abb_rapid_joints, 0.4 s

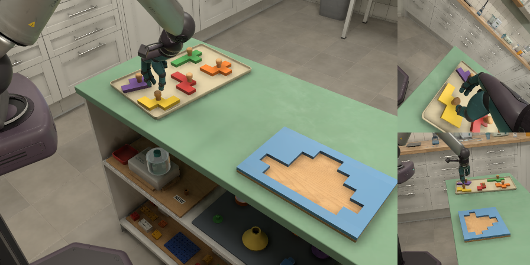R joints 15 49 23 98 27 46 -121, 479 127 74, 0 0 -100, -20 98 0, 29, tips 15 25 124, 23 69 126, 6 69 125, -10 40 66, -21 39 60. Torso joints 728. Base. Camera 88 -777 676, 39 67 -63, 85 -53 -4
MoveAbsJ [15.1,48.6,23.3,98.5,27.0,45.7,-120.7], vmax, fine, tool0;
g_MoveTo 29.2;
Set_thumb [14.6,24.7,124.3];
Set_index [23.4,68.9,125.8];
Set_middle [6.0,69.0,125.2];
Set_ring [-10.0,40.4,66.3];
Set_little [-21.5,39.2,59.8];
Set_torso [727.7];
Set_base [0.0,0.0,0.0];

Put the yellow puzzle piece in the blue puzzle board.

MoveAbsJ [14.9,51.3,23.1,97.7,26.7,44.0,-121.7], vmax, fine, tool0;
g_MoveTo 29.5;
Set_thumb [14.6,24.4,124.4];
Set_index [23.4,69.1,125.9];
Set_middle [6.0,69.2,125.2];
Set_ring [-10.0,40.4,66.4];
Set_little [-21.3,39.2,59.9];
